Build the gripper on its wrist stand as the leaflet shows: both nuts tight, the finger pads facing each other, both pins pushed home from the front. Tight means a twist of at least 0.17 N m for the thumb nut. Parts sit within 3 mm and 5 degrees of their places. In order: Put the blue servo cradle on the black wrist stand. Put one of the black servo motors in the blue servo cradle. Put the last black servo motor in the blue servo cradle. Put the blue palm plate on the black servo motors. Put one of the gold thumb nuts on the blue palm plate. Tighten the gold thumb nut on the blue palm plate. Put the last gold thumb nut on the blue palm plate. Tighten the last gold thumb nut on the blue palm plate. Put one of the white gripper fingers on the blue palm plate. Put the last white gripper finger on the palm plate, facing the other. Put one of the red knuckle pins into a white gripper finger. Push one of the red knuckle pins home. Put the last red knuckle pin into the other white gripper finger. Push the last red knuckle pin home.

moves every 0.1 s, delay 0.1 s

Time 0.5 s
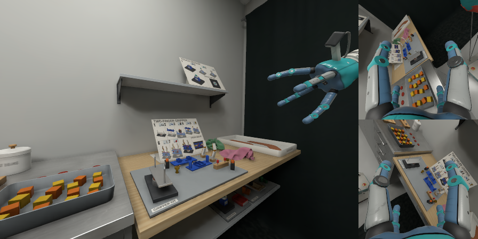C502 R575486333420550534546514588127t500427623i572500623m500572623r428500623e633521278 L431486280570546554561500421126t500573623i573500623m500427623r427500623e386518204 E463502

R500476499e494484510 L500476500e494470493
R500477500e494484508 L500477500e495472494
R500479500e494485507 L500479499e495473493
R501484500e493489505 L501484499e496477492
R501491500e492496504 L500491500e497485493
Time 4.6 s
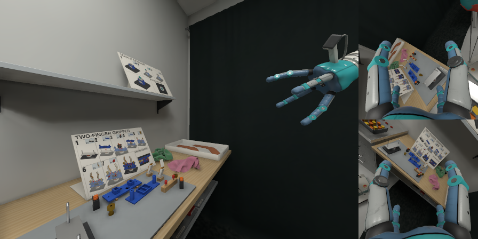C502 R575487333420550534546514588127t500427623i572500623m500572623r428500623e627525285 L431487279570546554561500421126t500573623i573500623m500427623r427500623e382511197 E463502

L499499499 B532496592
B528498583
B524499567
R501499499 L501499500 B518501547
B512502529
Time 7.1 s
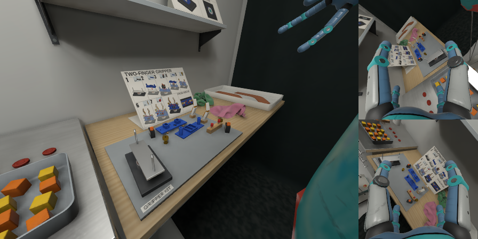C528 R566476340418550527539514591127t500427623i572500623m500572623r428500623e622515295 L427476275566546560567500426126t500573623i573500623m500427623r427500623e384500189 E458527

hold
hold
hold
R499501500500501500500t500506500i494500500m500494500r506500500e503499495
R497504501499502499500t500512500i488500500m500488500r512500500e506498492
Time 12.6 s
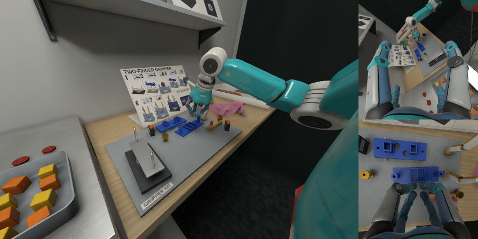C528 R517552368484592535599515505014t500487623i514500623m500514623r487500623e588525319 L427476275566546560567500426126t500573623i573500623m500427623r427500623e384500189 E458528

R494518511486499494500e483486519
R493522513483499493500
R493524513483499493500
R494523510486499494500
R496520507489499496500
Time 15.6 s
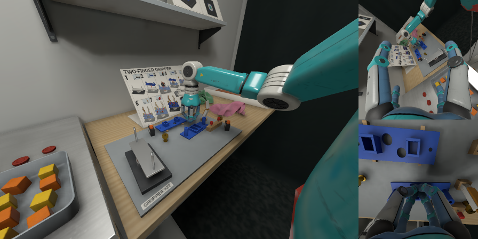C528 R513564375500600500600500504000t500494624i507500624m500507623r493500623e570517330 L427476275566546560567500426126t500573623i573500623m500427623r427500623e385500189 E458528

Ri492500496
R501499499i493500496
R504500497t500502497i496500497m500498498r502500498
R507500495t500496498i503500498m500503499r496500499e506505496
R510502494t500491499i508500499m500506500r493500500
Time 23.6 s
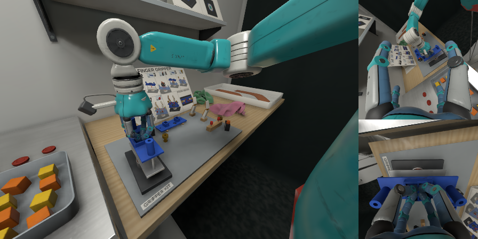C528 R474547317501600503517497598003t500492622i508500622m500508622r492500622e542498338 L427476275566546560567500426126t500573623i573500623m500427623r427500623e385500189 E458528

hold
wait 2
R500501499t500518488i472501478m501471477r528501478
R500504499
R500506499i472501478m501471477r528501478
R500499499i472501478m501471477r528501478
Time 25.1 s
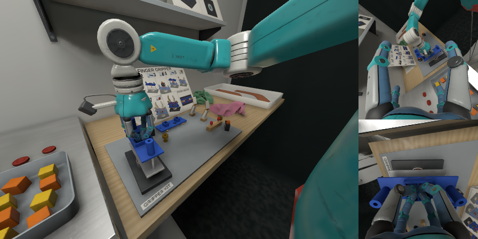C528 R474547318501600503517497598003t500492622i508500622m500508622r492500622e542498338 L427476275566546560567500426126t500573623i573500623m500427623r427500623e385500189 E458528

R501500500i472501478m501471477r528501478
R502499499i472501478m501471477r528501478
R501499498i472501478m501471477r528501478
R501500498i472501478m501471477r528501478
R500500497i472501478m501471477r528501478
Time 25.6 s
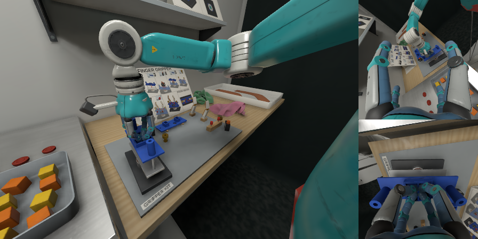C528 R474548318501600503517497598003t500492622i508500622m500508622r492500622e542498338 L427476275566546560567500426126t500573623i573500623m500427623r427500623e385500189 E458528

R499500498i472501478m501471477r528501478
R499500498i472501478m501471477r528501478
R499500499i472501478m501471477r528501478
R498500499i472501478m501471477r528501478
R498500500i472501478m501471477r528501478
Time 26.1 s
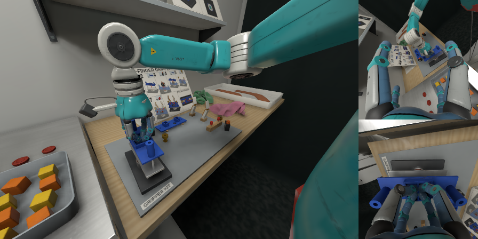C528 R474549317501600503517497598003t500492622i508500622m500508622r492500622e542499338 L427476275566546560567500426126t500573623i573500623m500427623r427500623e385500189 E458528

R499499500i472502478m501471477r528502478
R500499501i472502478m501471477r528502478
Ri472502478m501471477r528502478
R501499500i472502478m501471477r528502478
Ri472502478m501471477r528502478
R500499499i472502478m501471477r528502478
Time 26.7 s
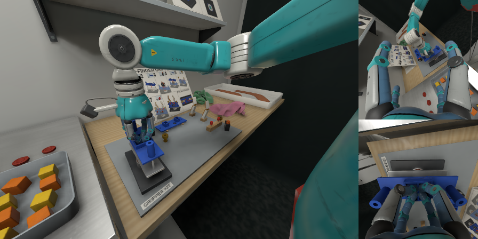C528 R474549318501600503517497598003t500492622i508500622m500508622r492500622e542499338 L427476275566546560567500426126t500573623i573500623m500427623r427500623e385500189 E458528

Ri472502478m501471477r528502478
Ri472502478m501471477r528502478
Ri472502478m501471477r528502478
Ri472502478m501471477r528502478
R500500499i472502478m501471477r528502478
R500502499i472502478m501471477r528502478
R500504499i472502478m501471477r528502478
R500504499i472502478m501471477r528502478
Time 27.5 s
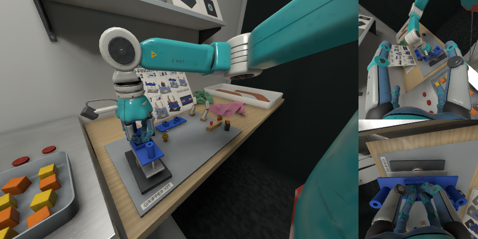C528 R474550318501600503517497598003t500492622i508500622m500508622r492500622e542499338 L427476275566546560567500426126t500573623i573500623m500427623r427500623e385500189 E458528

R500504499i472502478m502471477r528502478
R500504499i472502478m502471477r528502478
R500504499i472502478m502471477r528502478
R500504500i472502478m502471477r528502478
R500504500i472502478m502471477r528502478
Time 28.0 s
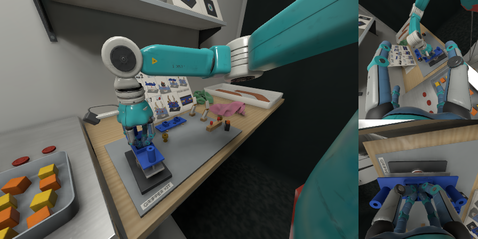C528 R474553317501600503517497598003t500492622i508500622m500508622r492500622e542501338 L427476275566546560567500426126t500573623i573500623m500427623r427500623e385500189 E458528

R500504499i472502478m502471477r528502478
R500504499i472502478m502471477r528502478
R500505499i472502478m502471477r528502478
R500505499i472502478m502471477r528502478
R500504499i472502478m502471477r528502478
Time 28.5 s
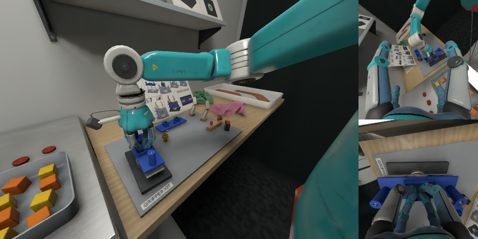C528 R474557318501600503517497598003t500492622i508500622m500508622r492500622e542502337 L427476275566546560567500426126t500573623i573500623m500427623r427500623e385500189 E458528

R500504499i472502478m502471477r528502478
R500504499i472502478m502471477r528502478
R500504500i472502478m502471477r528502478
R500504500i472502478m502471477r528502478
R500503499i472502478m502471477r528502478
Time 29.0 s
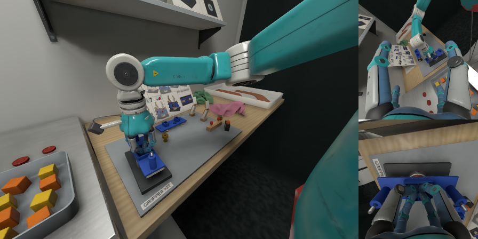C528 R474560318501600503517497598003t500492622i508500622m500508622r492500622e543503336 L427476275566546560567500426126t500573623i573500623m500427623r427500623e385500189 E458528

Ri472502479m502471477r528502478
Ri472502479m502471477r528502478
R500499500500500500500t501518487i472502479m502471477r528502478
Ri472502479m502471477r528502478
Ri472502479m502471477r528502478
Ri472502479m502471477r528502478
Ri472502479m502471477r528502478
Ri472502479m502471477r528502478
R500499499t501517488i473502480m502472478r527502479
Rt500509495i486501492m501485491r514501491
Rt500499500i500500501m500500501r500500501
Rt500498500i502500500m500502500r498500500
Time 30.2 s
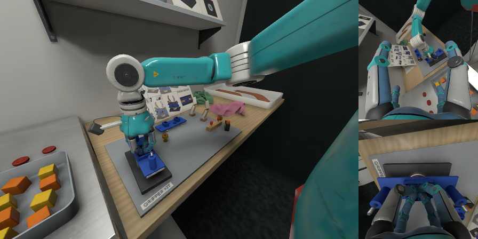C528 R474560318500600503517497598004t500492622i508500622m500509622r492500622e543504336 L427476275566546560567500426126t500573623i573500623m500427623r427500623e385500189 E458528

Rt500497500i503500500m500503500r497500500
Rt500497499i503500499m500503499r497500499
hold
Ri503500500m500502500r497500500
Rt500499500i504500501
R500496499
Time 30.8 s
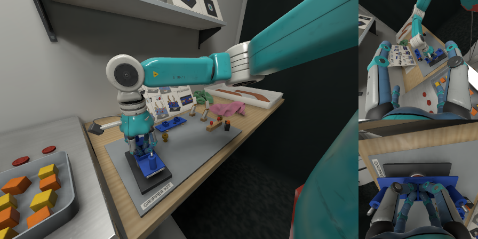C528 R474560318500600503517497598012t500487621i510500622m500513622r488500622e543504336 L427476275566546560567500426126t500573623i573500623m500427623r427500623e385500189 E458528

R500490499t500501500i504500501r499500500
R501483500i504500501
R502476502t500498500m500502500r498500500
R502472508502501502500t500493501i506500500m500507500r494500500
R502473516504503505500r494500501
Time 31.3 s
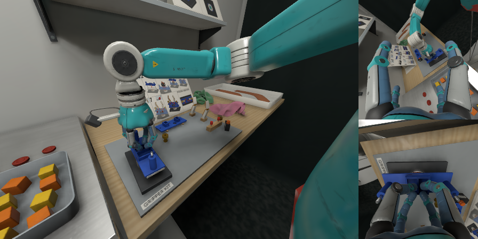C528 R474553318500600503517497598013t500488621i515500623m500513623r486500622e543500338 L427476275566546560567500426126t500573623i573500623m500427623r427500623e385500189 E458528

R504478526505504507500t500494502r495500501
R505486535507505509500t500497501i502500501m500503501
R505493541509506512500
R506497544510507513500
R506498542510507512500
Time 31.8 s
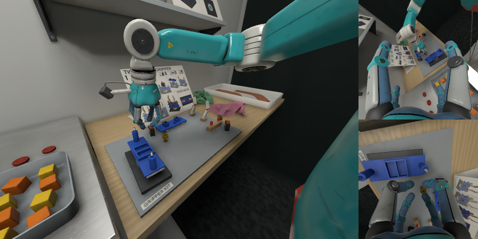C528 R475544334486598515526489596027t500480623i520500623m500520623r480500623e553494342 L427476275566546560567500426126t500573623i573500623m500427623r427500623e385500189 E458528

R505499536508506510500
R503500526506504508500
R502499518504503505500
R502499510503502503500
hold
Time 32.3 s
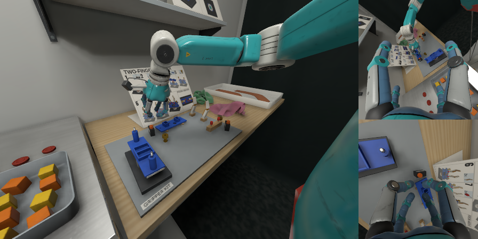C528 R477544352472591529538482591028t500480623i520500623m500520623r480500623e564494342 L427476275566546560567500426126t500573623i573500623m500427623r427500623e385500189 E458528

hold
hold
hold
R499502501497500498500
R496506503495499495500
R493511506492499492500
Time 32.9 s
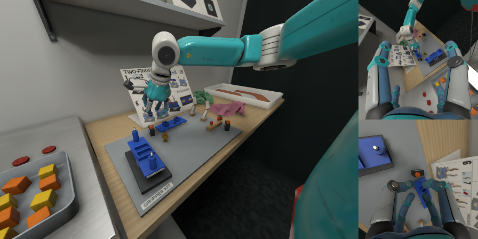C528 R477544353472591529538483591028t500480623i520500623m500520623r480500623e564494342 L427476275566546560567500426126t500573623i573500623m500427623r427500623e385500189 E458528

R491515508488499489500
R489520509486499487500
R488523509486499487500
R491522507488499489500
R494519505491499492500
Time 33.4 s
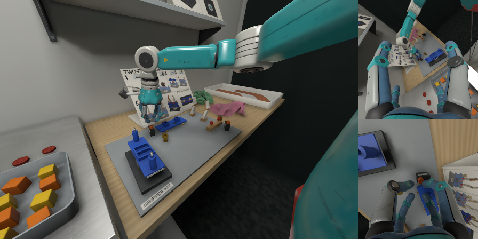C528 R472555358492599508534495594028t500480623i520500623m500520623r480500623e547495340 L427476275566546560567500426126t500573623i573500623m500427623r427500623e385500189 E458528

R497515503495500496500
R500511501
R501507499500500500500
R501503499t500504500i495500500m500495500r504500500
Rt500505500i494500500m500494500r505500500
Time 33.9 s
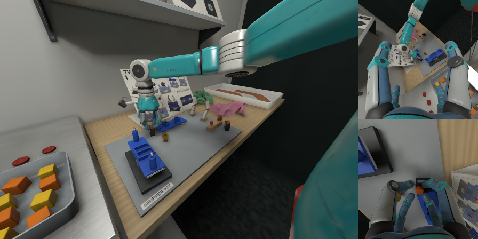C528 R471563359500600499534501594028t500480623i520500623m500520623r480500623e538498338 L427476275566546560567500426126t500573623i573500623m500427623r427500623e385500189 E458528

Rt500505500
Rt500505500i494500500m500494500r505500500
Rt500505500i494500500m500494500r505500500
Rt500505500i494500500m500499500r505500500
R500499499i499500499m500500499r501500500
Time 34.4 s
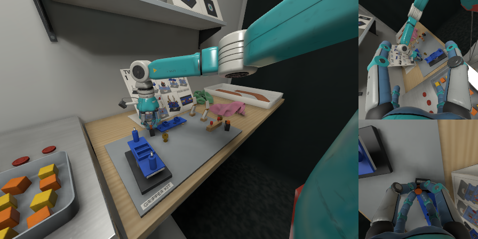C528 R471563360500600500534500594015t500487623i513500624m500514624r486500623e538498338 L427476275566546560567500426126t500573623i573500623m500427623r427500623e385500189 E458528

Rt500508495i486500492m500485492r512500493
Rt500515490i475500483m500473483r524500484
Rt500521485i468500475m500466475r531500476
R501498500t500515491i476500484m500475484r523500485
R501496500t500514491i477500485m500477485r521500486
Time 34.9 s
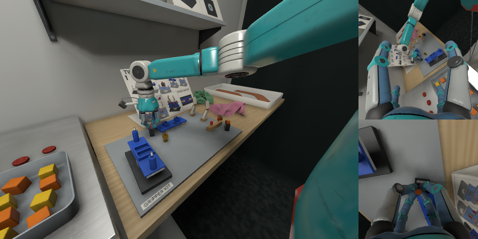C528 R471563359500600500534500594010t500489622i511500623m500512623r488500623e538498337 L427476275566546560567500426126t500573623i573500623m500427623r427500623e385500189 E458528

R501493500
R500490499
R501488499
R501486499
R500486499
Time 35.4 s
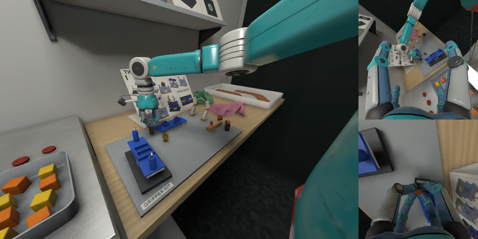C528 R471560360500600500534500594010t500489622i511500623m500512623r488500622e539497338 L427476275566546560567500426126t500573623i573500623m500427623r427500623e385500189 E458528

R500489500
R501492500
hold
hold
hold
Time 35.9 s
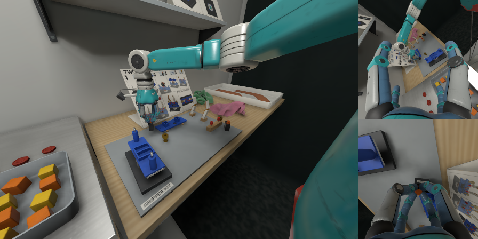C528 R471556360500600500534500594010t500489622i511500623m500512623r488500622e539495339 L427476275566546560567500426126t500573623i573500623m500427623r427500623e385500189 E458528

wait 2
R500492499
R500484499
R501474499
R501466499500499500500
R501461497500496500500e502486504
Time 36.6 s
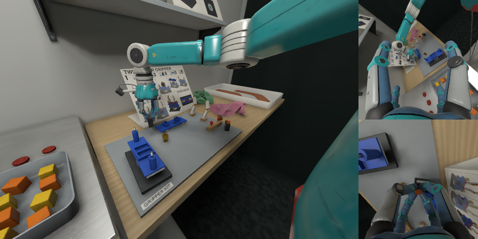C528 R471550359500600499534501594010t500489622i511500623m500512623r488500622e540492340 L427476275566546560567500426126t500573623i573500623m500427623r427500623e385500189 E458528

R501463493500492500500
R502470489500485500500
R503479486499479500500
R503488481498474501500
R503495479498470501500
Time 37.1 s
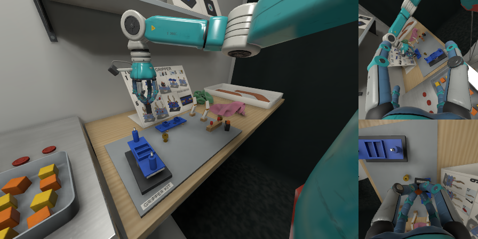C528 R471534355500600499512501599010t500489622i511500623m500512623r488500622e542485342 L427476275566546560567500426126t500573623i573500623m500427623r427500623e385500189 E458528

R503499478498468501500
R502499477498467501500
R502498476498467501500t500514492i477501485m500477486r521501487
R503498477498468501500i477501485r521501487
R503499477498467501500i477501485r521501487
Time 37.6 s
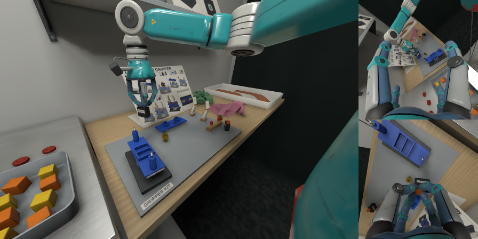C528 R472533343500600495454504588010t500489622i511500623m500512623r488500622e544485343 L427476275566546560567500426126t500573623i573500623m500427623r427500623e385500189 E458528

R503499477498467501500i477501485r521501487
R503498477498467501500i477501485r521501486
R503498478499468501500i477501485r521501486
R503499478499469500500i477501485r521501486
R502501479498471500500i477501485r521501486
